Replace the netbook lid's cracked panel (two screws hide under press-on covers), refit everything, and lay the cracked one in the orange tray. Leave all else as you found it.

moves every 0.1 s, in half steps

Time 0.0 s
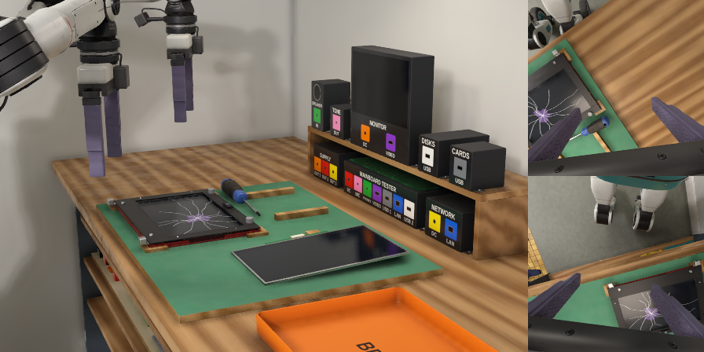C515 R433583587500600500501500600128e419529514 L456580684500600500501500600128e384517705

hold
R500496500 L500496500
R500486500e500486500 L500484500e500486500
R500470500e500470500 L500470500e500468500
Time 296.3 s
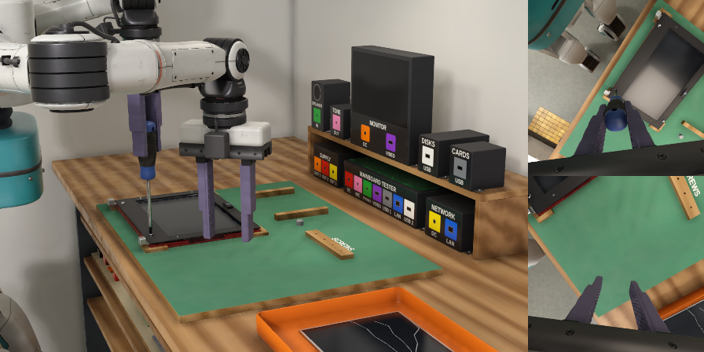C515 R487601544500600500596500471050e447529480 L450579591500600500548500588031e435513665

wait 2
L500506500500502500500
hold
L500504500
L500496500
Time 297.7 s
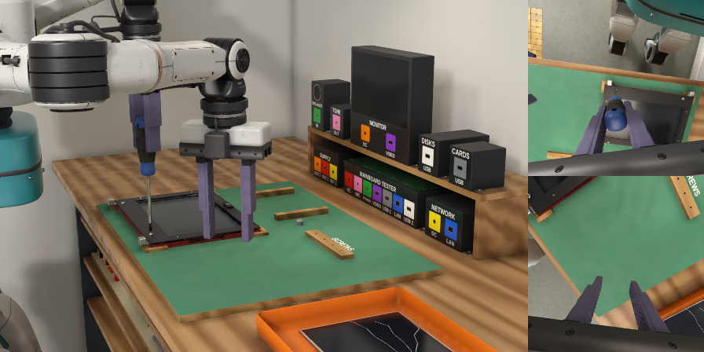C515 R487601543500600500596500471050e447529480 L450577592500600500429500570031e432505665

L498500501500386500500
L498500501499388498500e483466496
L496500501499388498500
L497498500500388500500
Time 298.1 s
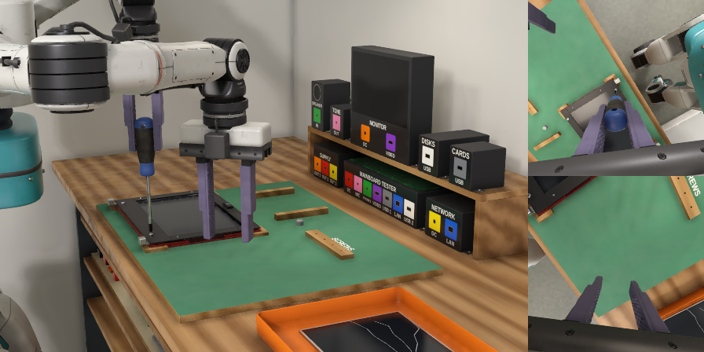C515 R487601543500600500596500471050e447529480 L449577592500600500400500491031e429498664

L497500500500388500500
L497500497500386500500
L497500497500386500500e480462480
L499500498500388500500
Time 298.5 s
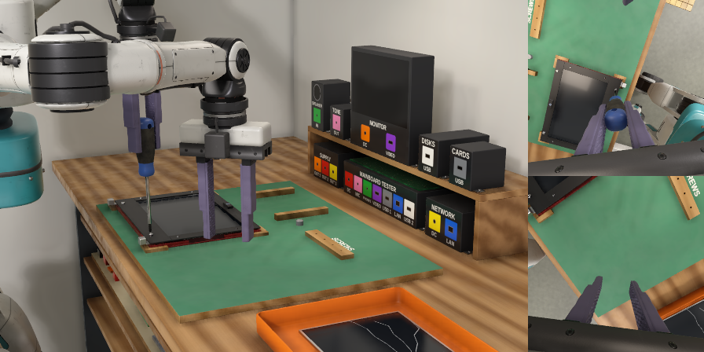C515 R487601544500600500596500471050e447529480 L449578592500600500443500418031e425491660

L499500498500388500500
L500500497500388500500
L500500497500388500500e471464470
L500498497500388500500
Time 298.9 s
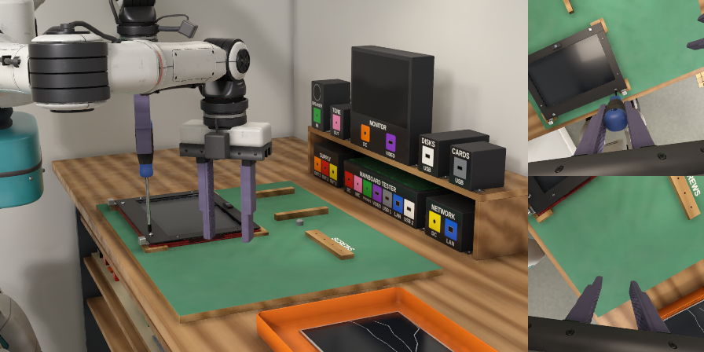C515 R487601543500600500596500471050e447529480 L449578591500600500526500403031e420483655

L502498499502388499500
L502500499502388499500
L503502497500394500500
L502508499500434500500
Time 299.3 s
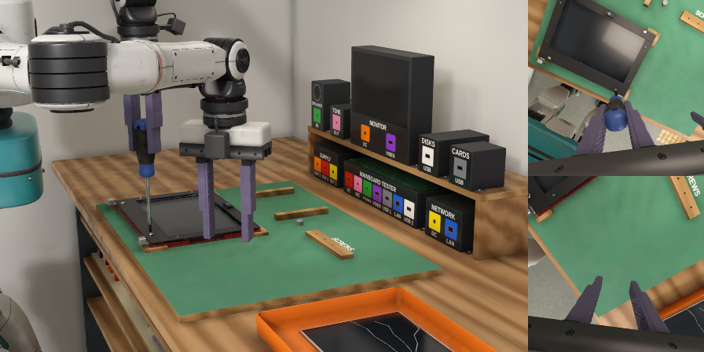C515 R487601543500600500596500471050e447529480 L449578591500600500587500451031e413477648

L500514500500486500500
L498510501500546500500
L497506503500592500500
L497506503498612501500
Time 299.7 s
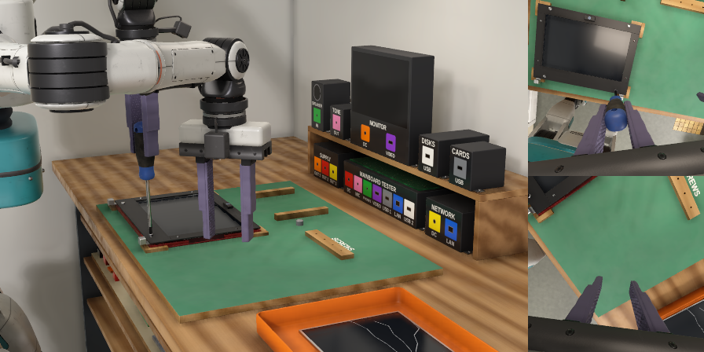C515 R487601543500600500596500471050e447529480 L449579591501600500560500420031e416479650

L498506504500616503500
L500506503500616503500
L498506504500616500500
L498506504500616500500e525534526
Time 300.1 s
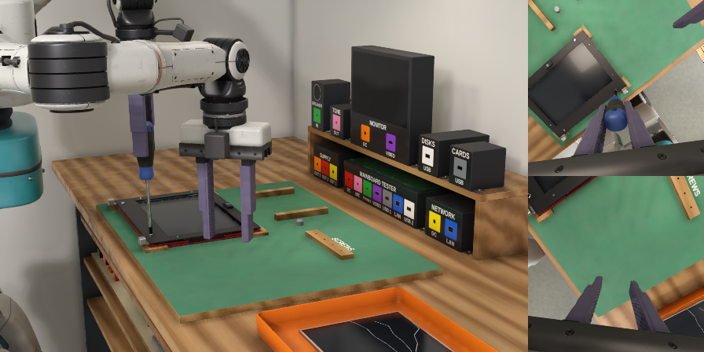C515 R487601544500600500596500471050e447529479 L449579591501600500477500403031e422486657

L501506504500616503500
L503506503500614503500
L501506504501614502500
L501506504500616500500e517534517
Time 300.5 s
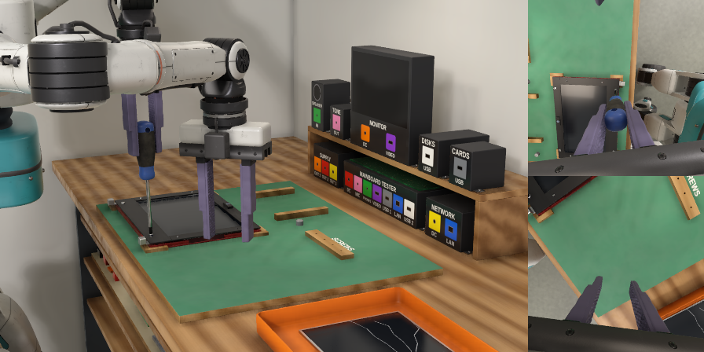C515 R487601543500600500596500471050e447529480 L449579592501600500411501455031e427494661

L503506503498616501500
L504506502501616502500
L503506500501616502500
L503506500500616500500
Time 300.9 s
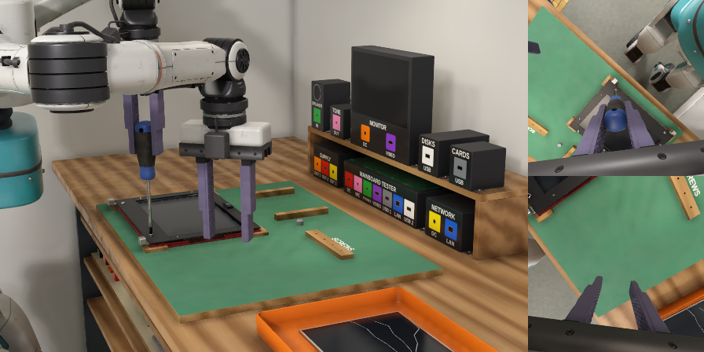C515 R487601543500600500596500471050e447529479 L449579592500600500408500539031e431501664

L503506500500616500500e512528508
L503506500500614500500
L503506500500614500500
L502506499501616502500
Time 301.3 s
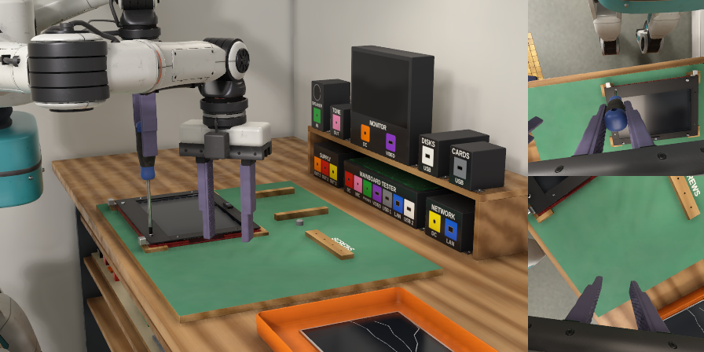C515 R487601543500600500596500471050e447529480 L450579592501600500471500596031e433507665

L502506499501616502500
L502506499500616500500
L502506499498606501500e506520500
L502506499500566500500
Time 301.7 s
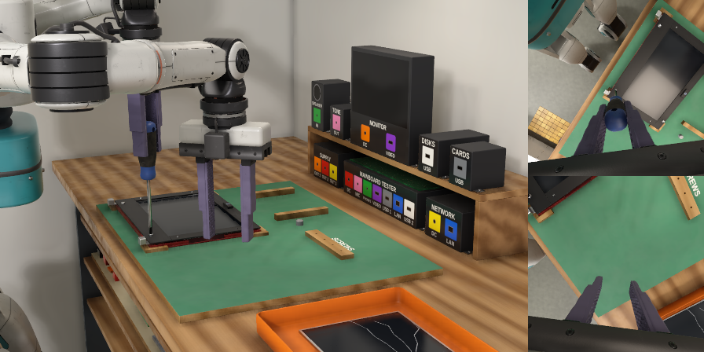C515 R487601544500600500596500471050e447529480 L450579591500600500547500588031e435512665

L500506500500524500500
L500506500500506500500
hold
L500504500
L500496500
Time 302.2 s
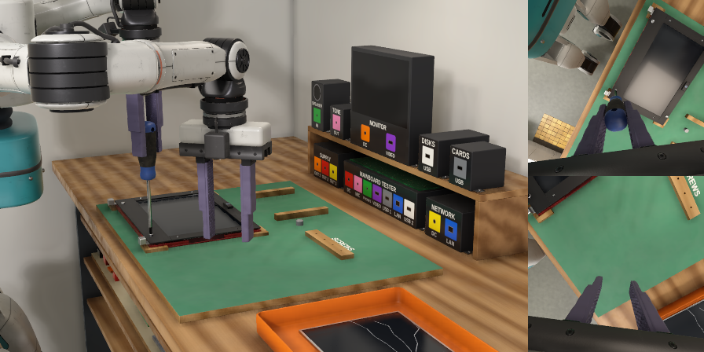C515 R487601544500600500596500471050e447529480 L450579591500600500551500586031e435512665

L500488500500494500500
L501488502500452500500
L500494503500410500500
L500498503500392500500
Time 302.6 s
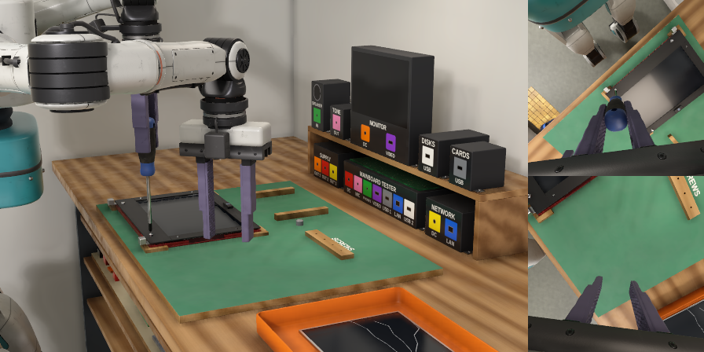C515 R487601544500600500596500471050e447529480 L450577591500600500507500600031e434510665

L500500503500388500500
L500500503500386500500e489472502
L500500503499386498500
L498500501499388498500
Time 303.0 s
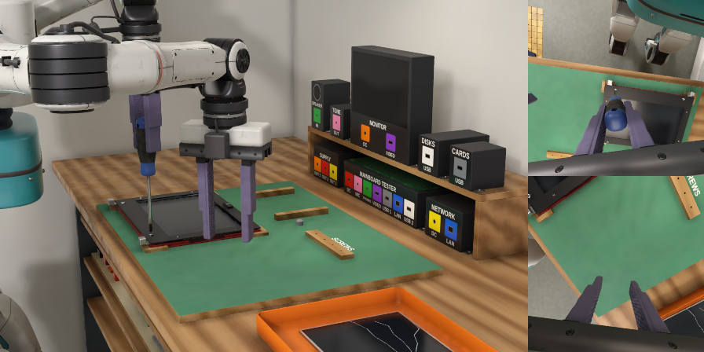C515 R487601543500600500596500471050e447529480 L450578592500600500428500570031e432504665

L497500503500388500500
L497500500500388500500e486468493
L497500500500388500500
L497500500500386500500
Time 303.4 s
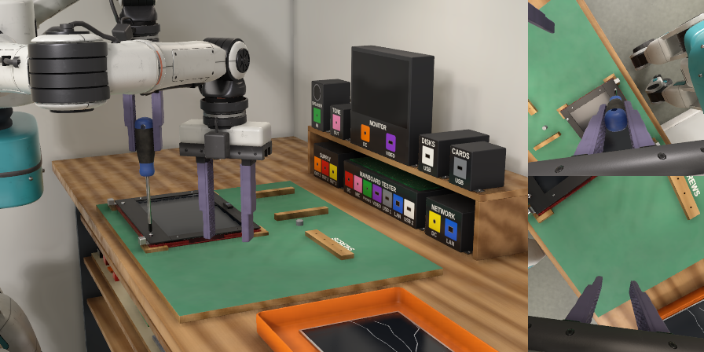C515 R487601543500600500596500471050e447529480 L449578592500600500400500491031e429498663

L497500500500386500500
L497500497500388500500e478462484
L497500497499388498500
L500498497499388498500
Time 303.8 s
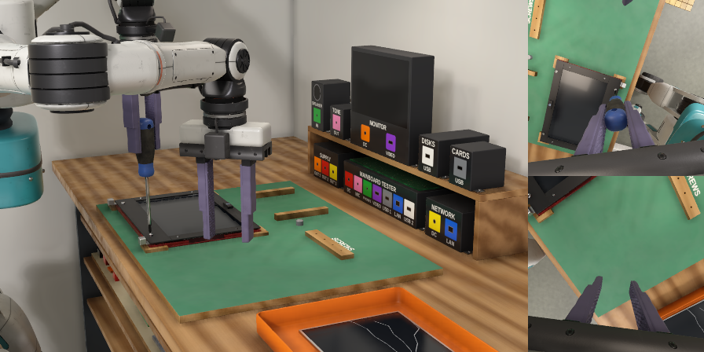C515 R487601543500600500596500471050e447529480 L449578592500600500443500418031e425490660

L499498498500388500500
L500500497500386500500
L500500497500386500500
L502500499500388500500e470464465
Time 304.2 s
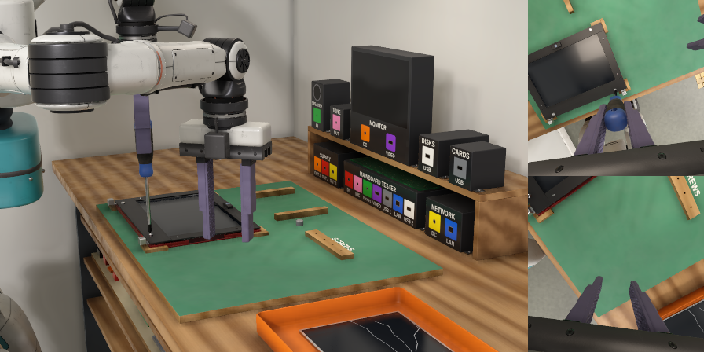C515 R487601543500600500596500471050e447529480 L449578591500600500516500401031e420483655

L502500499500388500500
L503500497500388500500
L502500499500396500500
L502506499500436500500
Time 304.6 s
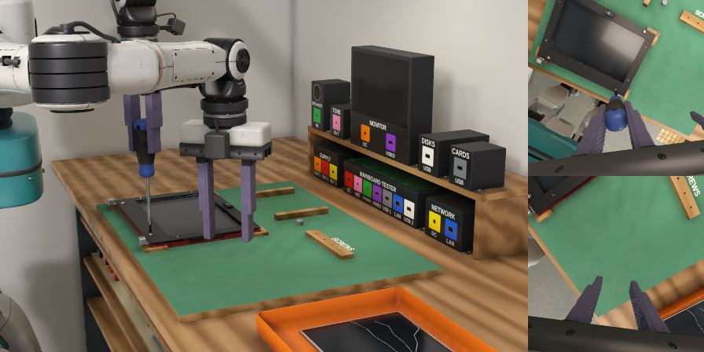C515 R487601543500600500596500471050e447529480 L449578591500600500587499451031e413476647

L500514500501486502500
L498510501501546502500
L497506503500592500500
L497506503498610501500
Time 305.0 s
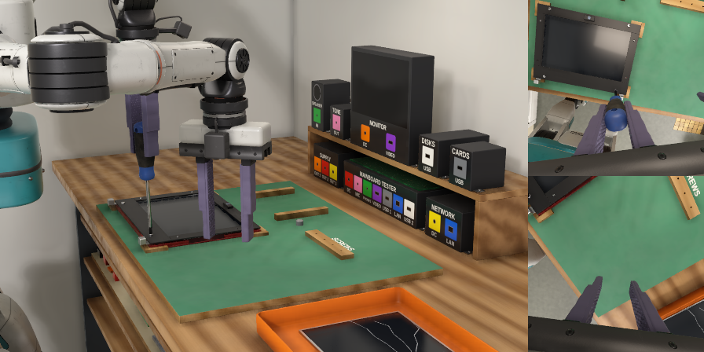C515 R487601543500600500596500471050e447529480 L449579591501600500559500420031e415478649

L498506504500614503500
L498506504500616500500
L498506504498616501500
L500506503500616503500e527536527
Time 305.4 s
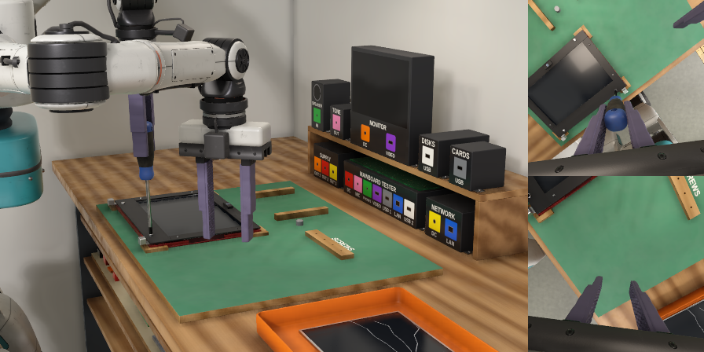C515 R487601544500600500596500471050e447529479 L449579591501600500477500403031e422486657

L500506503501616502500
L500506503500616500500
L501506504498616501500
L504506505500614503500
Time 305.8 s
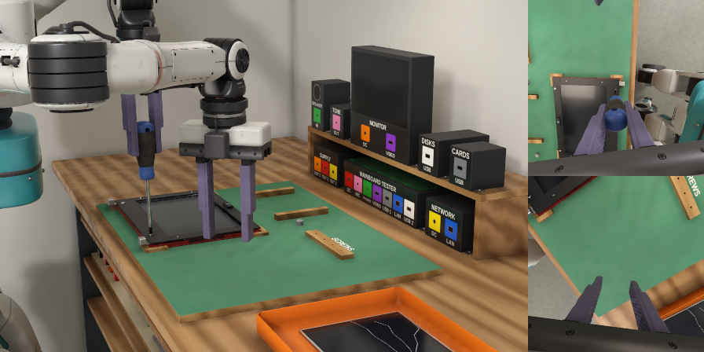C515 R487601544500600500596500471050e447529479 L449579592501600500411501455031e427493661

L503506503501614502500e519536515
L503506503500616500500
L503506503500616500500
L503506500501616502500
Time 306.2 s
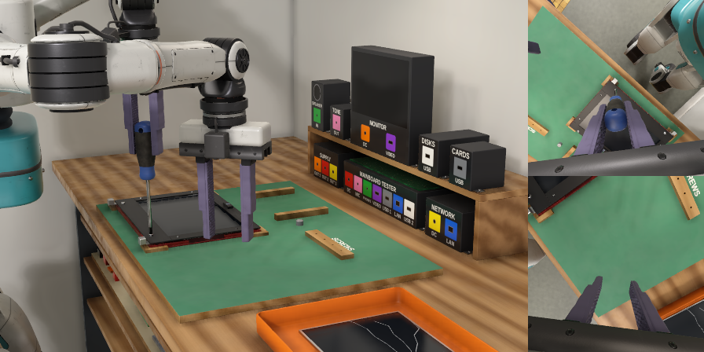C515 R487601544500600500596500471050e447529479 L449579592501600500408501539031e431501664

L503506500501616502500e512530505
L503506500500614500500
L503506500500614500500
L502506499501616502500
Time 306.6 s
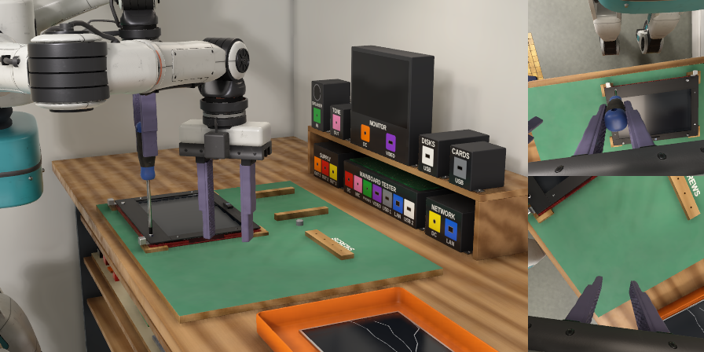C515 R487601544500600500596500471050e447529480 L450579592500600500471500596031e433507665

L502506499501616502500
L502506499500614500500e507522502
L502506499500606500500
L502506499500568500500
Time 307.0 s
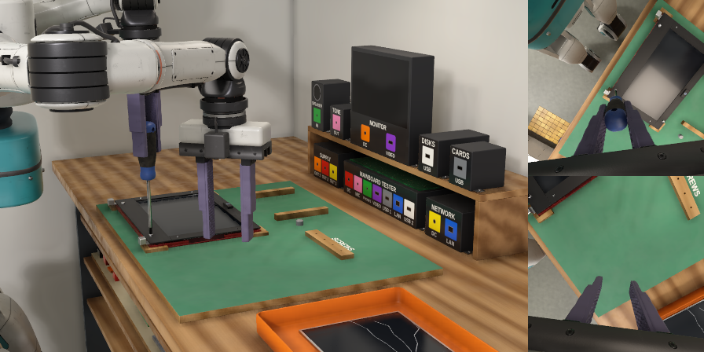C515 R487601544500600500596500471050e447529480 L450579591500600500547500588031e435512665

hold
L500506500500506500500
hold
hold
L501496502
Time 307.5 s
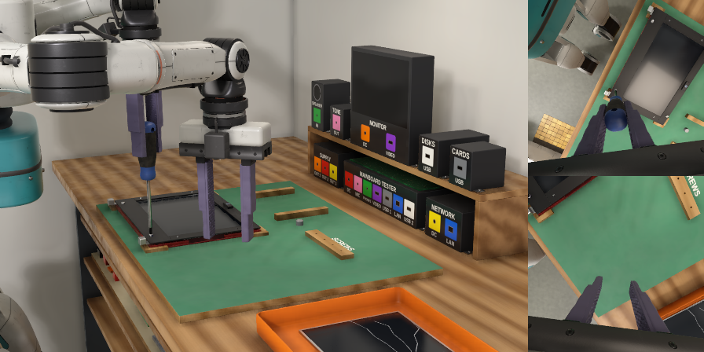C515 R487601544500600500596500471050e447529480 L450579591500600500552499586031e435512665

L501488502500492500500
L501488502500452500500
L500494503500410500500
L500498503500392500500
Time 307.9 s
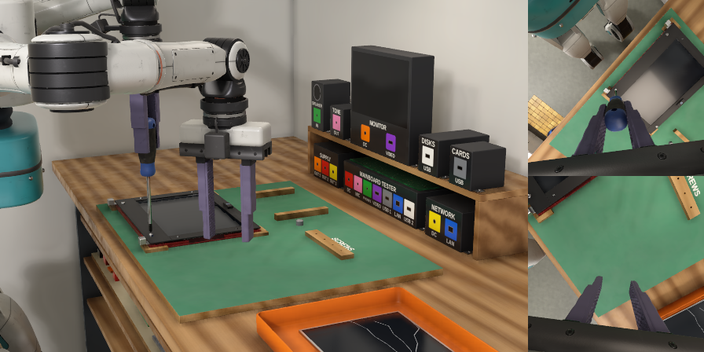C515 R487601543500600500596500471050e447529480 L450578591500600501518499598031e434510665

L500500503500388500500e490472501
L498500501500386500500
L498500501499386498500
L498500501499388498500
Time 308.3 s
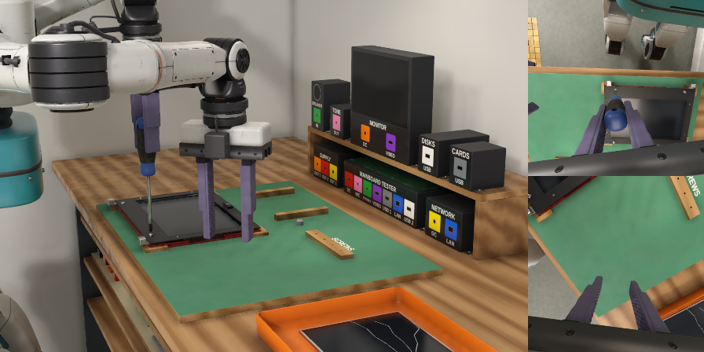C515 R487601543500600500596500471050e447529480 L450578592500600500436500577031e432504664

L497500503500388500500e486468496
L497500500500388500500
L497500500499388498500
L497500500499386498500
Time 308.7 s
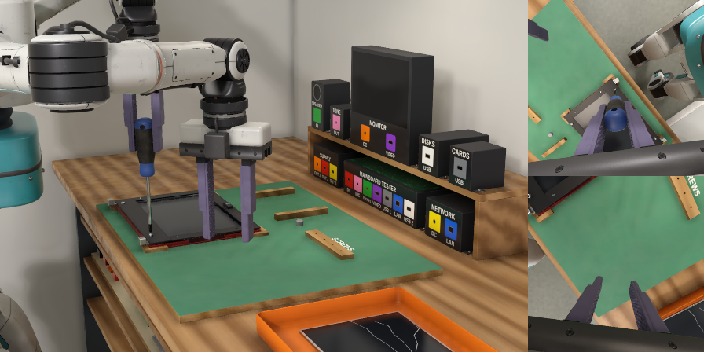C515 R487601543500600500596500471050e447529480 L449578592500600500400500502031e429497663

L497498500500386500500e481464487
L497500497500388500500
L499500498500388500500
L499500498500388500500e477464480
